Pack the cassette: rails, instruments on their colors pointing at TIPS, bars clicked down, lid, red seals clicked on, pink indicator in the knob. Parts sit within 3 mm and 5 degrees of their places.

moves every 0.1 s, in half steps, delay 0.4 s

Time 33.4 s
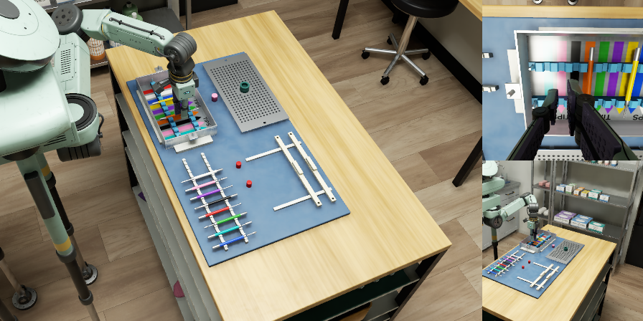C553 R476800517500600500458500591011e400750559

R538516392e629520482
R535528400e619518475
R530538418e593510472
R519540448
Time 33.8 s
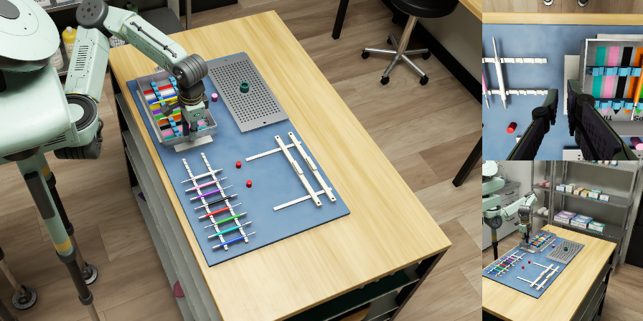C553 R484800495500600501458499591015e423746557

R509534477
R502518494
R500506500
hold
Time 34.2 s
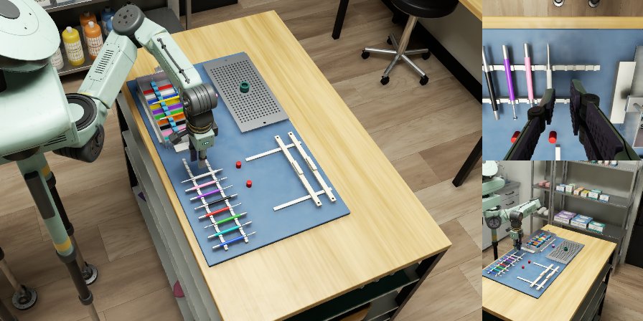C553 R491806476500600500458499591019e443748551

hold
R502510501
R502520501
R500524500
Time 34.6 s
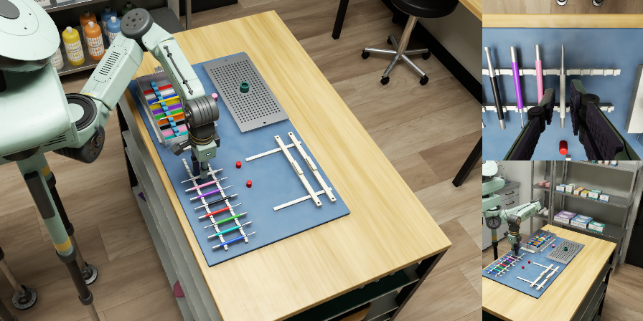C553 R491809474500600500458500591019e444749551

R500522500500500500480
R500516500
R500510500
hold
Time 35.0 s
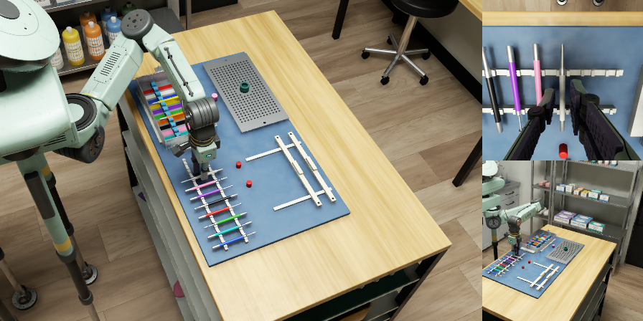C553 R491813474500600500458500591019e444751552

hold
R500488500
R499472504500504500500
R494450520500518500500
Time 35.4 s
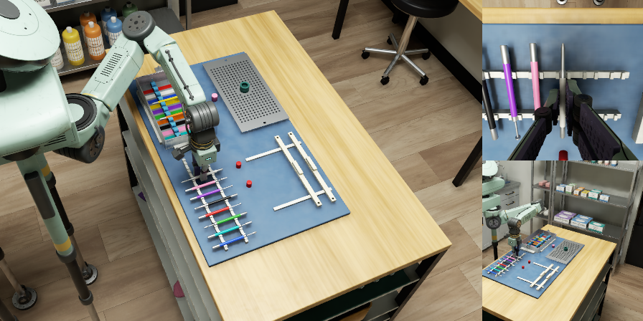C553 R491814475500600500458500591007e445752552

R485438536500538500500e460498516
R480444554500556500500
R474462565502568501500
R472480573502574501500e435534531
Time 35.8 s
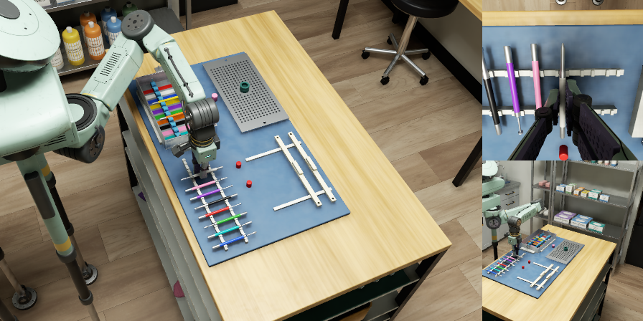C553 R491809476500600500463500593006e443751553

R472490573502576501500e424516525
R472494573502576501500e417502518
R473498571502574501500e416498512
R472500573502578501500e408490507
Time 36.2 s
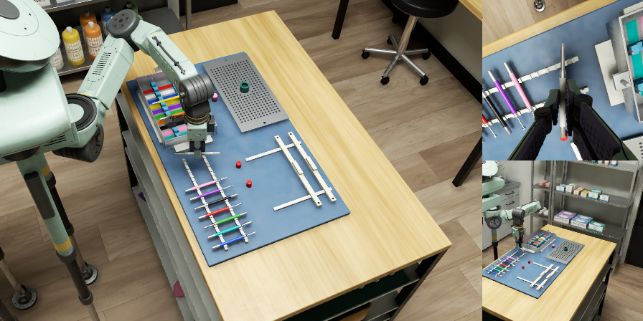C553 R486800488501600499507500600008e431756558

R473500571500576500500e413494503
R473500571500576500500e418498499
R472500573502576501500e422500497
R472500573502576501500e427500493
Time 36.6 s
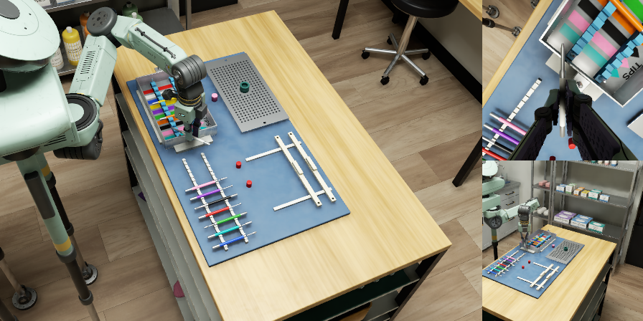C553 R480800503500600500557500582007e413756561

R472500573502576501500e429498490
R473500571500576500500e433498488
R473500571500576500500e439500487
R473500571500578500500e443498485
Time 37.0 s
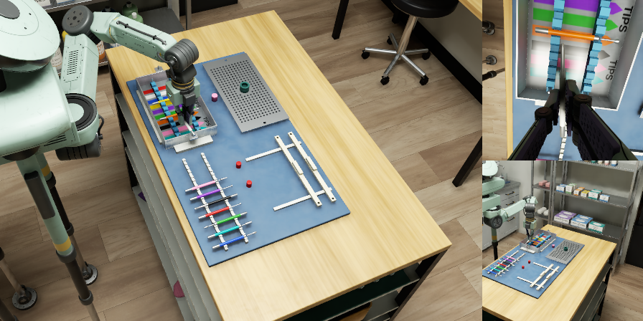C553 R474799520500600500593500536006e397757561

R472500573502578501500e445492481
R473500571503576499500e451496483
R472502573502576501500e457500485
R470506572500576500500e463506487
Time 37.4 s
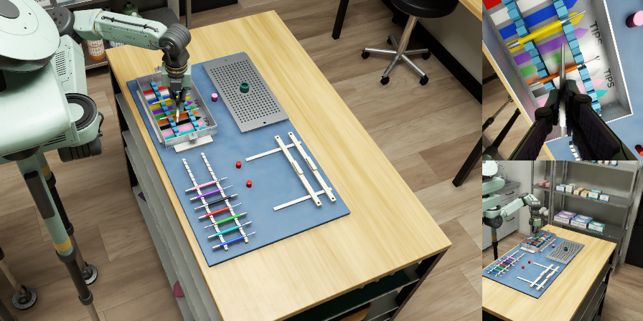C553 R469800533500600499599500489006e384757558

R472512573500576500500e463506487
R472526568503574499500e469510488
R476538563503570499500e475528495
R482548544502550501500e484538501
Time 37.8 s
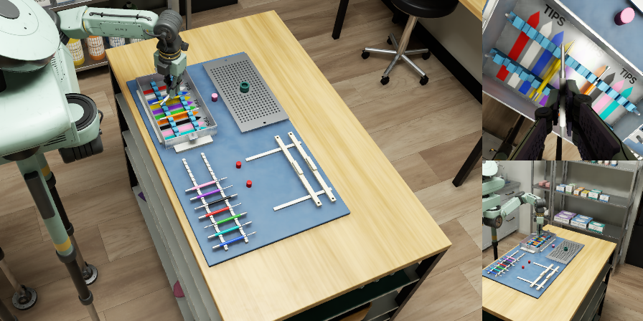C553 R463800548500600500580500440006e375757555

R492550522500526500500e491534503
R498542506
R499528502
R500514500
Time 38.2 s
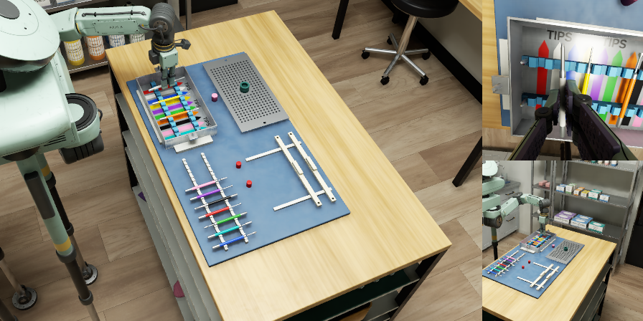C553 R458807560500600500545500411006e369762554

hold
hold
R500502500500500500510
R500502500500500500505
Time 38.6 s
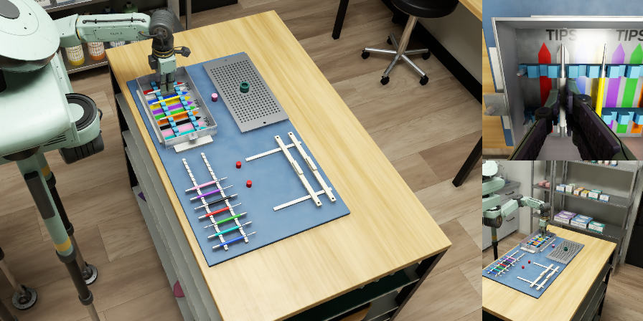C553 R458813561500600500542500409006e368766554

hold
hold
hold
hold
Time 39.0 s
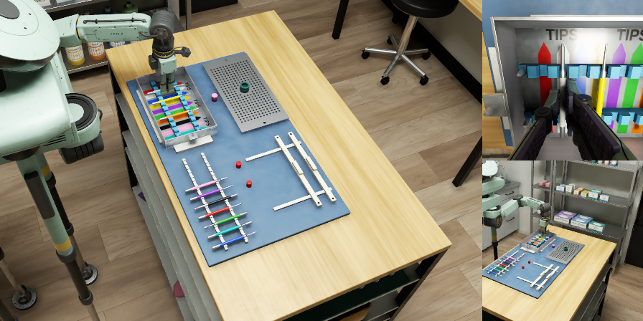C553 R458814561500600500542500409012e369766554

hold
hold
hold
R501488498
R501472498
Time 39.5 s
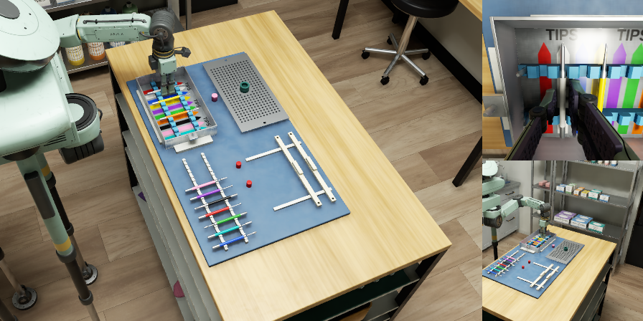C553 R458814561500600500542500409013e369766554

R504448491
R509432477e514460497
R521430449e523450499
R529444423e533452501
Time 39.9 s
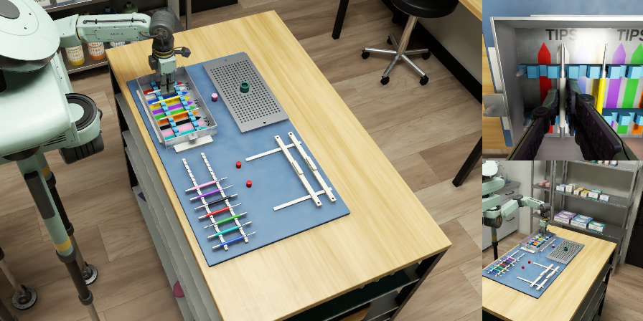C553 R458812561500600500542500409011e369765554

R536462406e540460506
R541478399e550464508
R542492398e555466509
R540500396498500499508e559468507
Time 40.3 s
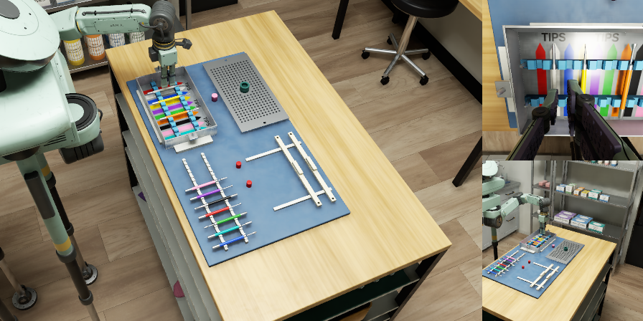C553 R460799554500600500542500409011e373756554

R541502395e567466505
R541502395
R541504395e593492513
R542506398e603502513
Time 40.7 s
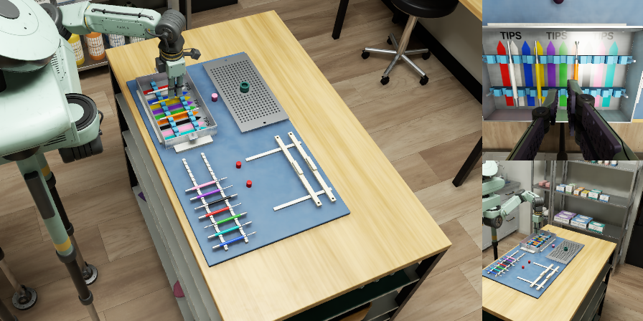C553 R468795533500600501542501409011e384748555

R542508398e617514510
R543508396e619506500
R540512396e627514493
R541514395e626504480
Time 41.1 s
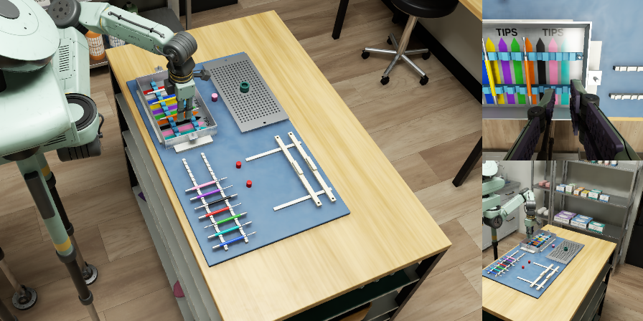C553 R478796509500600501542501409019e402745557

R541520399e623512473
R541526399e622516465
R535536410
R527542429
